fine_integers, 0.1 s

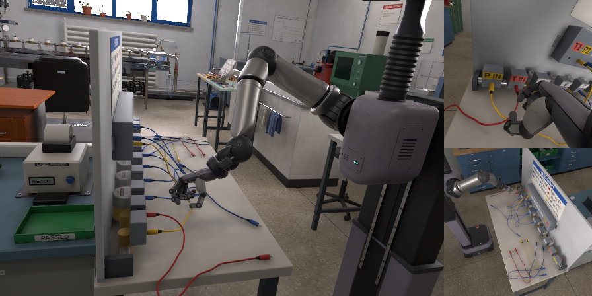R 550 -36 955, 28 40 -87, 83 -56 0, 13, tips 14 22 90, 14 57 92, 5 37 62, -8 34 55. Base. Camera 677 632 1352, -28 -90 -32, -96 26 10
54996,-3579,95534,-25048,-13220,-6531,1280,1388,2165,9031,1431,5735,9158,533,3674,6233,-814,3404,5518,0,0,0

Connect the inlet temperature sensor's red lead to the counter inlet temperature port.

53153,-2535,94976,-23297,-15464,-6078,1288,1391,2083,9059,1416,5807,9147,534,3688,6231,-815,3399,5469,-7,-2,-1
